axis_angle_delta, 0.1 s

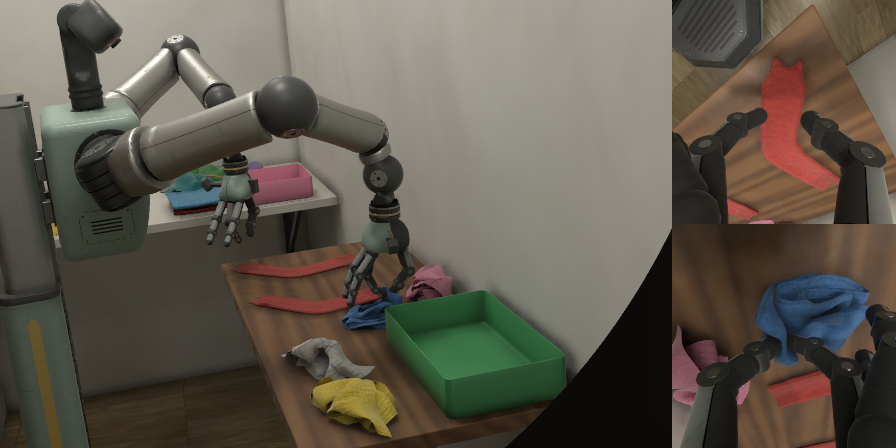R 549 -260 58, -4 1 -100, -99 12 4, 1, tips 0 -11 143, 23 78 145, 0 8 145, -23 78 145. L 362 194 93, 0 -1 -100, 72 70 -1, 30, tips 0 25 145, 23 -103 129, 0 -23 147, -23 -100 131. Base. Camera -3 -1859 686, 27 92 -27, 95 -30 -9

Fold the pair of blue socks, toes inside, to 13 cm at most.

right position: -0.4 0.0 0.0; rotation: -0.05 -0.81 0.59 0.8; gripper: 0.0; thumb: 0.0 0.4 -0.2; index: 0.0 0.0 0.0; middle: 0.0 -0.8 -0.3; ring: 0.0 0.0 0.0
left position: 0.0 0.0 0.0; gripper: 3.0; thumb: 0.0 0.0 0.0; index: 0.0 0.1 0.0; middle: 0.0 0.0 0.0; ring: 0.0 -0.3 -0.2
base: 0.0 0.0 0.0
